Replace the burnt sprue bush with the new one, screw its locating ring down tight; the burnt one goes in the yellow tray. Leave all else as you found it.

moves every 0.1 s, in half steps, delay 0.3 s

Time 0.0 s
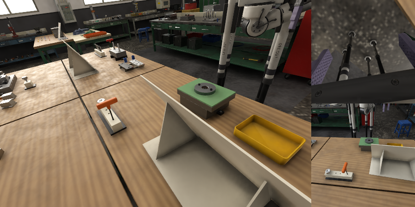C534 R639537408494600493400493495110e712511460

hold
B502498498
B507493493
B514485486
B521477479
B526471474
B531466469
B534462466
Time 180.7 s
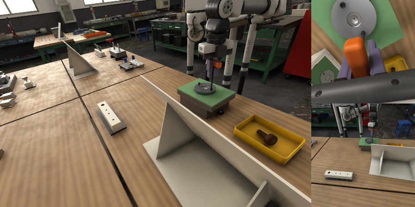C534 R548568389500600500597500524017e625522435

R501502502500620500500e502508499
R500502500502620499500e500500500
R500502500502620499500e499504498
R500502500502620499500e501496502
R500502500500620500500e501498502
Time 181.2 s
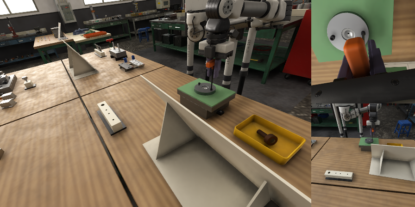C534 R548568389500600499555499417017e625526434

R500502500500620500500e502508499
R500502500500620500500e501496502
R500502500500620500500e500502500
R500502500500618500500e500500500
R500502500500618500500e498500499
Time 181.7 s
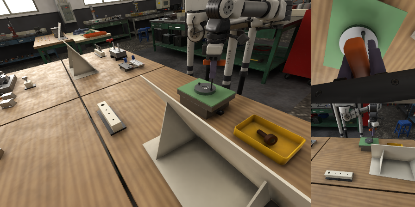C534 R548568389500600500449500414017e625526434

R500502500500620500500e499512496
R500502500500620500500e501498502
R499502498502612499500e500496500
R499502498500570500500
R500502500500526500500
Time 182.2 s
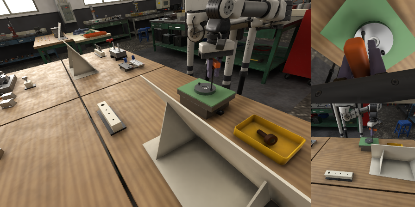C534 R548568389500600500400500496017e625527434

hold
hold
R500496500
R500490500500492500500
R500490500500452500500e497476505
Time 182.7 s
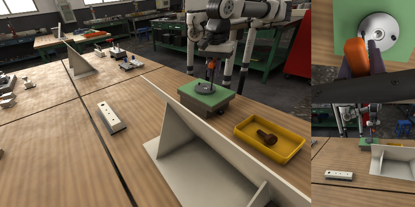C534 R548568389500600500418500558017e625527434

R500494500500406500500e497460511
R500498500500384500500
R500498500500380500500e498460515
R502500499500380500500
R502500501500380500500e497458518
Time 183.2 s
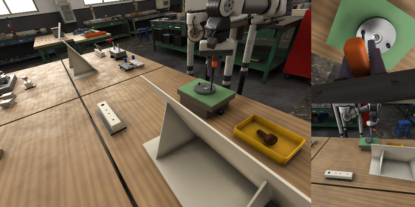C534 R548567389500600500403500526017e625522435

R501500502500382500500e498484507
R498500501500382500500
R498500499500380500500e501504498
R500498500500380500500
R500500500500382500500e502504499
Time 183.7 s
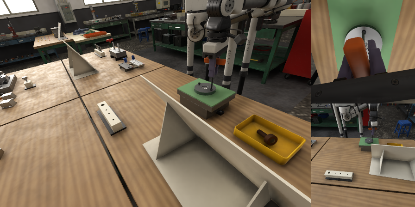C534 R548567389500600500434500425017e624513438

R500500500500380500500
R498500501500380500500e499506496
R500498500500380500500
R500500500500380500500e501506498
R500500500500380500500
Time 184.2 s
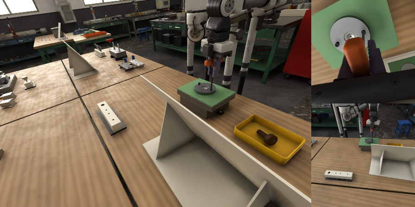C534 R548567389499600500549501413017e624513438

R500500500500382500500e499506496
R500500500500382500500
R499500498500380500500e499506496
R500500500500380500500
R500500500500380500500e501506498
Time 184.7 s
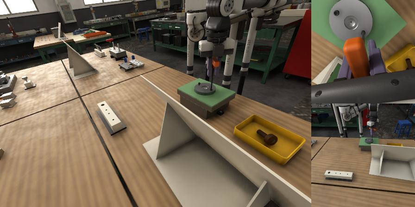C534 R548567389500600500600500505017e624513438

R500498500500380500500
R499500498498380501500e500500500
R502500499498388501500
R500504500500430500500e501500502
R500508500
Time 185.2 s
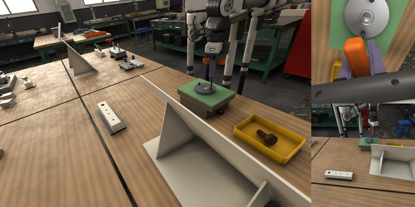C534 R548567389500600500539500592017e624513438

R500510500500496500500
R500506500500504500500
R500504500500532500500
R500504500500560500500
R498504501500572500500e504524493
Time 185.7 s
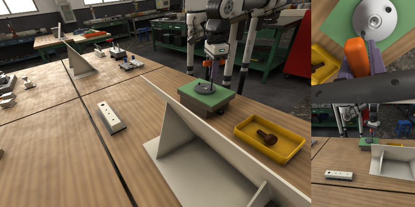C534 R548568389500600500498500600017e624513438

R498504501500574500500
R498504501500576500500e501512496
R498504501502576501500
R498504501502576501500e503516495
R498504501500576500500
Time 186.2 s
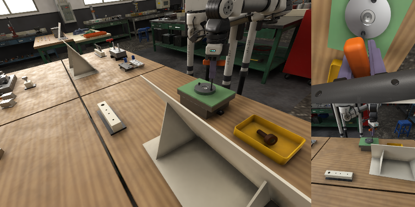C534 R548568389500600500545500589017e624518436

R498504501500578500500
R498504501500578500500
R498504501500578500500e502524493
R498504501500576500500
R498504501500560500500
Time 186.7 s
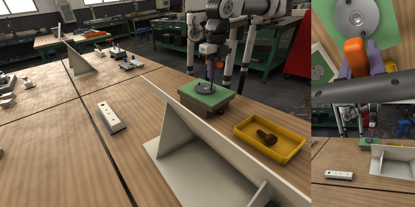C534 R548568389500600500594500535017e625522435

R498504501500542500500
R498504501500534500500
R498504501500532500500e501496502
R499504502500532500500e500480506
R499504502500532500500e500478508
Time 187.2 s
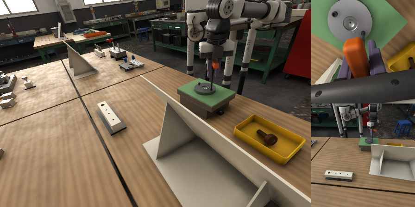C534 R548568389500600500599500489017e625528433

R499504502500534500500
R499504502500534500500
R499504502500532500500
R499504502500532500500
R499504502500534500500
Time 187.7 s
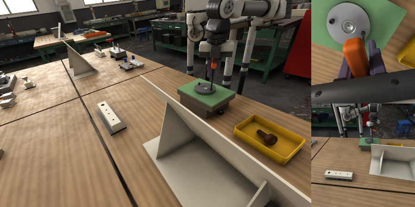C534 R548568389499600500594501467017e625525434

R499504502500534500500e499504498
R499504502500534500500
R499504502500534500500
R499504502500536500500
R499504502500536500500e498496501
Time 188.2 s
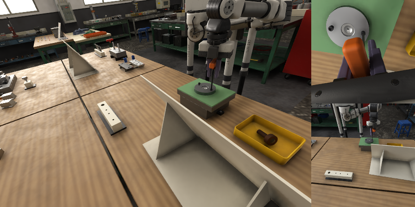C534 R548568389499600500584501445017e625527434

R500500500500490500500e501496502
hold
hold
hold
hold
